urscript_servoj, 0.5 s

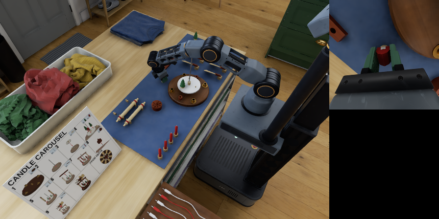R joints -11 62 62 -15 68 134, 616 67 38, -13 -27 -95, -90 44 0, 27. Torso joints 474. Base. Camera 66 910 1083, 32 -50 -81, -84 -54 0
servoj([-0.1979, 1.0790, 1.0822, -0.2559, 1.1817, 2.3458])
rq_move(181)
set_torso([0.474])
set_base([0.000, 0.000, 0.0000])

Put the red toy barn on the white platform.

servoj([-0.2452, 0.9414, 1.1944, -0.2328, 1.1745, 2.2714])
rq_move(255)
